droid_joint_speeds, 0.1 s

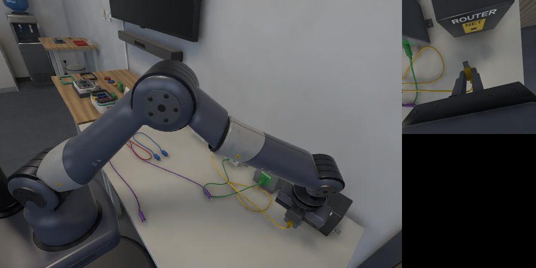R joints 44 54 54 12 63 -54, 535 -403 72, 24 2 -97, 9 -100 0, 15. Torso joints 389. Base. Camera 95 -448 550, 58 60 -55, 76 -65 10

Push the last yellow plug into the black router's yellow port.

[0.03, 0.43, -0.71, -0.07, 0.25, 0.34, 0.93, 0.000, 0.000, 0.000, 0.00]
